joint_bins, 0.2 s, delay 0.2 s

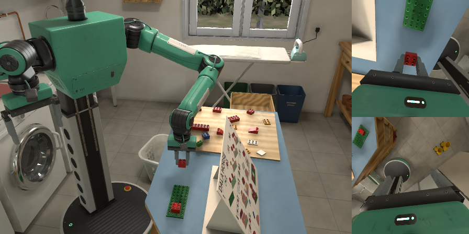R joints 124 74 -107 122 -74 98 -132, 446 -369 412, 0 0 -100, 0 -100 0, 110. L joints 67 32 -93 100 -112 79 19, 532 108 72, -1 1 -100, -79 -62 0, 31. Torso joints 779. Base. Camera 1193 -569 840, -62 60 -50, 71 71 -2

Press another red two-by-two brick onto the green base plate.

128 128 128 128 128 128 128 255 126 110 128 101 130 125 118 0 128 128 128 128
